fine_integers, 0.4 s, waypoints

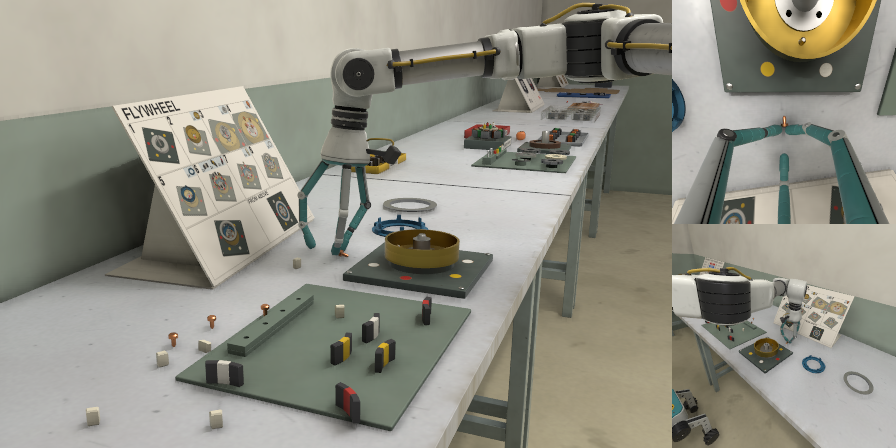R 669 -429 9, 8 9 -99, 49 86 12, 28, tips 0 -10 200, 8 5 199, -37 22 200. Base. Camera 207 598 356, 39 -88 -26, -91 -41 0
66947,-42865,935,7890,29761,1616,2816,0,-1010,19995,774,450,19935,-3650,2152,19973,0,0,0

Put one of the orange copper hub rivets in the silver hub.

66981,-42787,1468,7888,29757,1616,2729,0,-866,19953,734,468,19936,-3619,2123,19951,-5,-7,0
